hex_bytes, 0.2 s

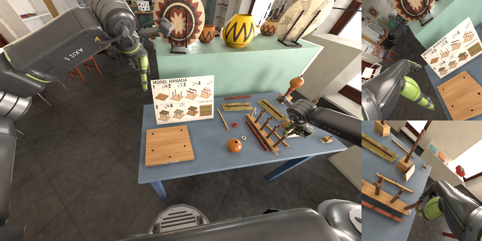R 556 508 366, -1 100 0, 99 1 14, 9, tips 15 29 124, 16 62 125, 7 44 69, -10 40 61, -21 40 55. L -131 231 418, 0 100 0, 14 0 -99, 96, tips 15 12 123, 21 -106 124, 4 -106 125, -13 -107 122, -28 -104 102. Base. Head -8 48. Camera 1422, 0 74 67, 100 0 0

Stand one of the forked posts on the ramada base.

81C7BB6C68017FC78FFFF8008008008008008008018027E98017FF7F18048077F2800800800800800800000800800800800800800800800800800800800800800800800800800800800
